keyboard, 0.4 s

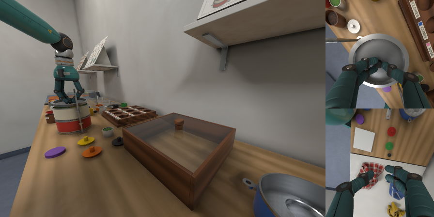R 336 -54 -179, 0 100 -1, 53 1 85, 24, tips 0 -21 145, 12 20 146, -12 20 147. L -424 84 498, -7 100 4, 98 6 18, 8, tips 0 13 145, 12 -12 146, -12 -12 147. Base. Head 46 14. Camera 229, 0 25 97, 100 0 0

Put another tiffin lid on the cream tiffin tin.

L> d2 f8 s4 x8
